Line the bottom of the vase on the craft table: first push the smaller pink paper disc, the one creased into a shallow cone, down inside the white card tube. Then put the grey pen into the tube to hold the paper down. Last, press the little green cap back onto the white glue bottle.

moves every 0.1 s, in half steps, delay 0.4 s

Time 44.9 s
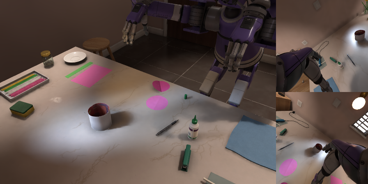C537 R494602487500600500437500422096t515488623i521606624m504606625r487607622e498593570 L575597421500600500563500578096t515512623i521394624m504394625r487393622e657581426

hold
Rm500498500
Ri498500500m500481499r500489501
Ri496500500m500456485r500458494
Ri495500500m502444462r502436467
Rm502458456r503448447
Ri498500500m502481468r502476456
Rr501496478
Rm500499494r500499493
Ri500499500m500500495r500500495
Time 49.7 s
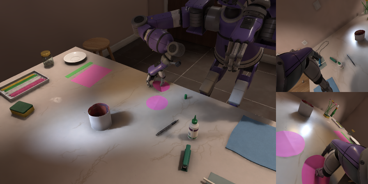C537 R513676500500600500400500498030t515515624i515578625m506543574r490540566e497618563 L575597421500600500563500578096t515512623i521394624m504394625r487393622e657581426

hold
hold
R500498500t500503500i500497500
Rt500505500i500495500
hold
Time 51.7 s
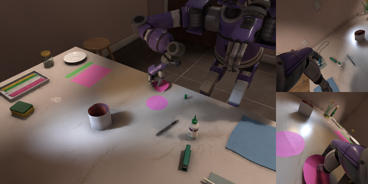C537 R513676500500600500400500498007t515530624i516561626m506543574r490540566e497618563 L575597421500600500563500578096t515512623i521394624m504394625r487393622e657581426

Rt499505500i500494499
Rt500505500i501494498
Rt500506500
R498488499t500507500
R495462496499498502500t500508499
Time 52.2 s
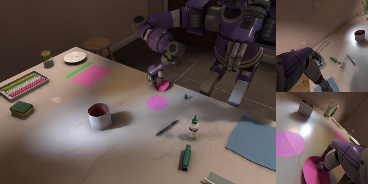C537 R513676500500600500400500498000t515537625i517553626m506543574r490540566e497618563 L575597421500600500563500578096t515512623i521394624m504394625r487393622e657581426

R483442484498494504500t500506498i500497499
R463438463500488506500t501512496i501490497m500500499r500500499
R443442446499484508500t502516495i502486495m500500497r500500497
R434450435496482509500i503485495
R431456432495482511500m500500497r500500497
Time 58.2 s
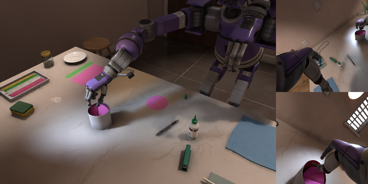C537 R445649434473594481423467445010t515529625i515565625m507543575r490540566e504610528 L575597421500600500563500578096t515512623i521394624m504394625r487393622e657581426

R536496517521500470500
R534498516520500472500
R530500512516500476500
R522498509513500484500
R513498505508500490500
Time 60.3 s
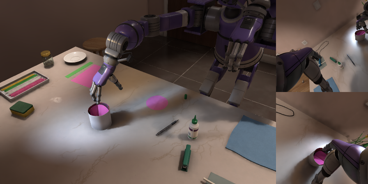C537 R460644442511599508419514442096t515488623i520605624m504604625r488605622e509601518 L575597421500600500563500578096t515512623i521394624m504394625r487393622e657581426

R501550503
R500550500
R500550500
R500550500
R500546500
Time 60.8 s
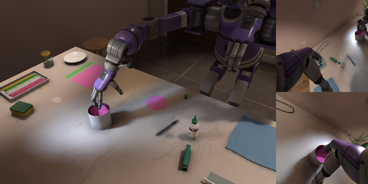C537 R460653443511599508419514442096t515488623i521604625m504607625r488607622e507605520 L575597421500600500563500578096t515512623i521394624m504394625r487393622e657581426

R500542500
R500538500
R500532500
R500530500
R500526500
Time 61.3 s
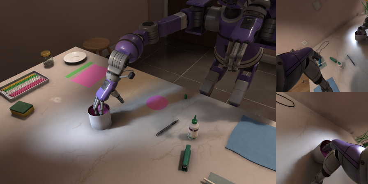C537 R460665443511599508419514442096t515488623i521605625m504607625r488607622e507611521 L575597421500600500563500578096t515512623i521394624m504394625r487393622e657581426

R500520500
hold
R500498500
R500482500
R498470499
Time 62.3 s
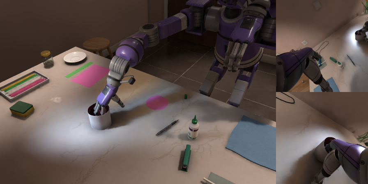C537 R460670443511599508419514442096t515488623i521605625m504607625r488607622e508614520 L575597421500600500563500578096t515512623i521394624m504394625r487393622e657581426

R498530499
R500522500
R502500501
R505472504
R506448507
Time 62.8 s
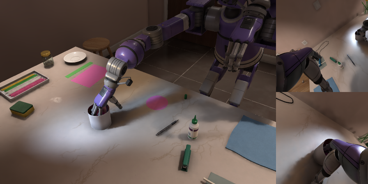C537 R457672441511599508419514442096t515488623i521605625m504607625r488607622e512614514 L575597421500600500563500578096t515512623i521394624m504394625r487393622e657581426

R508434508
R508430506
R507424505
R507424505
R505428504
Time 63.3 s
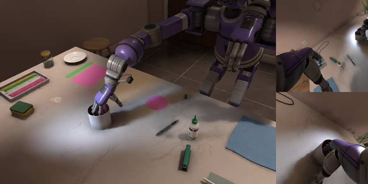C537 R458666441511599508419514442096t515488623i521605625m504607625r488607622e510613517 L575597421500600500563500578096t515512623i521394624m504394625r487393622e657581426

R506448502
R502470501
hold
hold
hold
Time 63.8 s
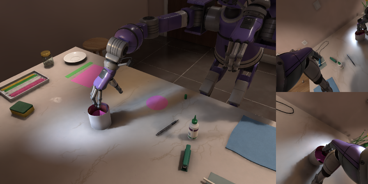C537 R460648443511599508419514442096t515488623i521605625m504607625r488607622e508604520 L575597421500600500563500578096t515512623i521394624m504394625r487393622e657581426

Rm500499500
Ri498501500m500486500r500494501
Ri496501499m500456488r500466497
Ri495501499m501442464r501438473
Rm502456455r502444452
Ri498500500m502480465r501470449
hold
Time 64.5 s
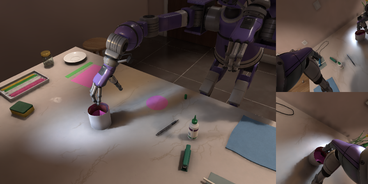C537 R460646443511599508419514442096t515488623i521605624m504603625r488605622e508602520 L575597421500600500563500578096t515512623i521394624m504394625r487393622e657581426

Rm501498493r501501490
Rm500499495r501500497
R510504498500496500500t500510501i500495501
R528510494499486502500t500515502i500490502
R549516492498476504500t500515499i500488501
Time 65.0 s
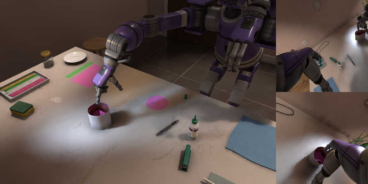C537 R460646443511599508419514442072t515488623i516606624m506544579r489540569e508602520 L575597421500600500563500578096t515512623i521394624m504394625r487393622e657581426

R567522491498468506500t500512493i500487495
R576526489498464506500t500511486i499488491
R580528486498462506500t501510484i500488484
R580528486498462506500t501509489i501489487
R580530486498462506500t501512494i501490491
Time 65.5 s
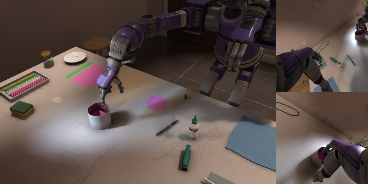C537 R465648442509599509425512435053t515501624i515596626m506543574r490540567e506604524 L575597421500600500563500578096t515512623i521394624m504394625r487393622e657581426

R576528489498464506500t501510498i502490497
R579530487498462506500t501510499i501494499
R577528487497462507500i501495500e499510502
R577530487498462506500t500503500
R579532487498462506500t499495499i500498499r500500499
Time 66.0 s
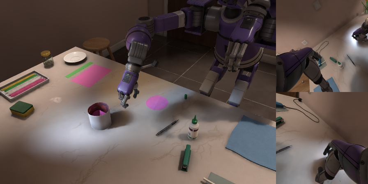C537 R485655438500600508449507414026t516518607i516576608m506543574r490540566e502608530 L575597421500600500563500578096t515512623i521394624m504394625r487393622e657581426

R579534487498462506500t500495500i500499500
R575530486497462507500t500501500i500498500
R577534487498462506500t501503501i500498501
R572536489498462506500t500504500
R570538488498464506500t500502499i500497499
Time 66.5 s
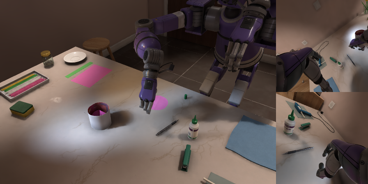C537 R505662435492600505480503402014t517527606i517568607m506543574r490540566e502612531 L575597421500600500563500578096t515512623i521394624m504394625r487393622e657581426

R558536490498468506500t500500499i500499500
R544534494498474504500t500501499i500498499
R523526497499484502500t500500501i500501500
R509514499
hold
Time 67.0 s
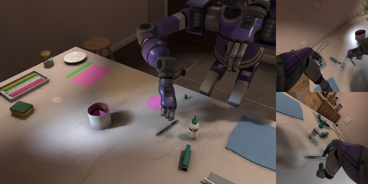C537 R523671432485599499513500401012t517528606i517566608m506543574r490540566e504617527 L575597421500600500563500578096t515512623i521394624m504394625r487393622e657581426

R500498500500500500500
hold
R500502500
R500506500
R500510500
R500512500
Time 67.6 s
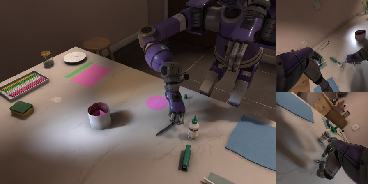C537 R529676430483599496526500403011t517528607i518566607m506543574r490540566e506620526 L575597421500600500563500578096t515512623i521394624m504394625r487393622e657581426

R500512500
R500512500
R500512500
R500512500
R500510500
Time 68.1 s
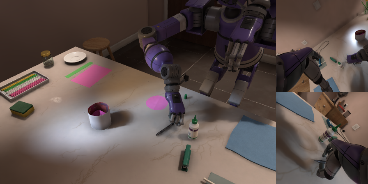C537 R529678431483599496525500403011t517528607i518566607m506543574r490540566e506620525 L575597421500600500563500578096t515512623i521394624m504394625r487393622e657581426

R500510500
R500512500
R500500500i500500501
hold
hold
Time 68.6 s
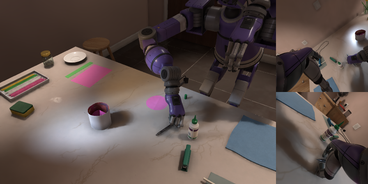C537 R529681430483599496525500403011t517528607i518566607m506543574r490540566e506622525 L575597421500600500563500578096t515512623i521394624m504394625r487393622e657581426

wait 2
Ri499500501
Rt501503500i500498501
Rt500505499i500495500
hold
Rt500503500i501495500
Rt500502500i500495500
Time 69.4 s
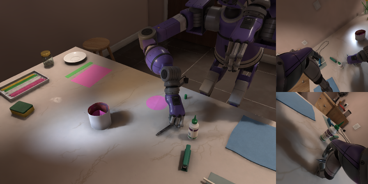C537 R529681430484599496526500403011t517528607i517565608m506543574r490540566e506622525 L575597421500600500563500578096t515512623i521394624m504394625r487393622e657581426

Ri500495500
Rt500502500i500495500
Rt500503500i500495500
Rt500503500i500500501
Rt500500499i500499499
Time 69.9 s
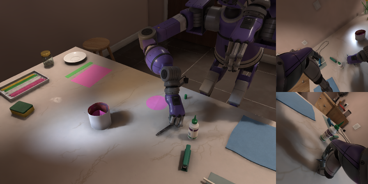C537 R529681430484599496525500403002t517533606i518559608m506543574r490540566e506622525 L575597421500600500563500578096t515512623i521394624m504394625r487393622e657581426

Rt501502498i501497498m500501498r500500498
Rt501504497i501495497m500500497r500500497
R500502500m500500497
Rt500505498i501494497m500500497r500500497
Rt500504499i501495498m500500497r500500497
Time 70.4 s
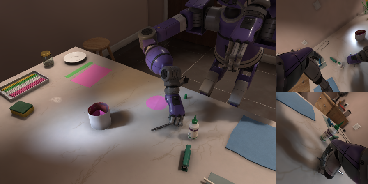C537 R529681430484599496525500403000t517535606i519556608m506543574r490540566e506622525 L575597422500600500563500578096t515512623i521394624m504394625r487393622e657581426

Rt500503499i501496499m500500497
R500504500t500504498i501495498m500500497r500500497
Rt500505498m500500497
Rm500500497r500501497
Rm500500497
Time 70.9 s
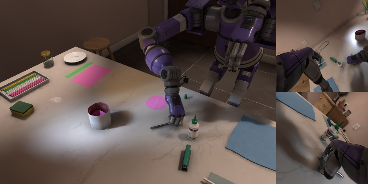C537 R529681430484599496525500403000t518536606i519554607m506543569r490540561e506622525 L575597421500600500563500578096t515512623i521394624m504394625r487393622e657581426

R500502500
Rm500501498r499501499
hold
hold
R500490500
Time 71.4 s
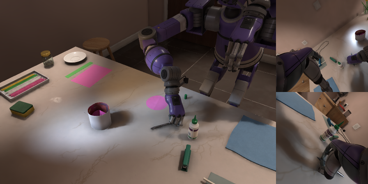C537 R529681430484599496525500403000t518536606i519554607m506543564r490541557e506622525 L575597422500600500563500578096t515512623i521394624m504394625r487393622e657581426

R500476500
R498462499498502499500m500501500r500501499
R497456501497504497500t500503499i500496498r500501500
R488450502492512488500t500502499i500497498m500500502r500500501
R478444502489520480500m500499503r500499502
R467440501487524475500r500499502
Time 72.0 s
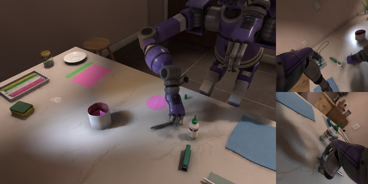C537 R529679430484599496525500403000t518536606i519554608m506544563r489542556e506621525 L575597421500600500563500578096t515512623i521394624m504394625r487393622e657581426

R459442500485526474500r500499502
R452446500483526473500
R448448500483526473500
R442452499483526473500
R439456501485526474500
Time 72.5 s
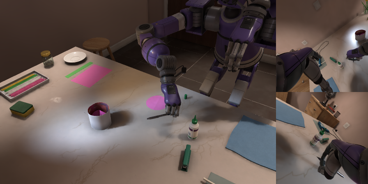C537 R526666430495599490513491401000t518536606i519554608m506544565r489542558e503617531 L575597421500600500563500578096t515512623i521394624m504394625r487393622e657581426

R437458500485528474500
R437460500484528472500
R437464500483526473500
R435466501485526474500
R435466499485526474500
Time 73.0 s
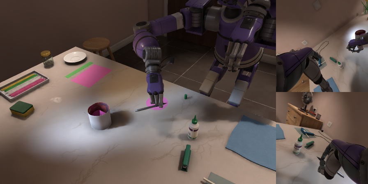C537 R513653430513596475486477404000t518536606i519554608m506544566r489542559e500617539 L575597421500600500563500578096t515512623i521394624m504394625r487393622e657581426

R433468500485526474500
R433470500483528473500
R435472501485526474500
R433474500483526473500
R433476500483526473500
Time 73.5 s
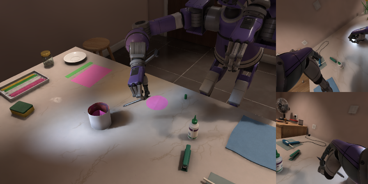C537 R497643429527586458458471414000t518536606i519554608m506544566r489542559e499618545 L575597421500600500563500578096t515512623i521394624m504394625r487393622e657581426

R431478499485528474500
R434476498484528476500
R432478497484528476500
R431482499483526473500
R431488499485526474500
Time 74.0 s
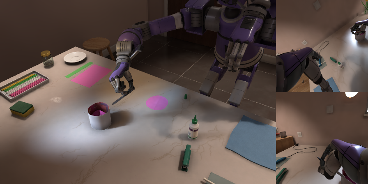C537 R480635428534571439433473431000t518536606i519554608m506544566r489542559e499620547 L575597421500600500563500578096t515512623i521394624m504394625r487393622e657581426

R435492499486526477500
R451500499488520482500t500502500i501496498m500500501
R463506500491514485500
R481510499495508491500
R494504500
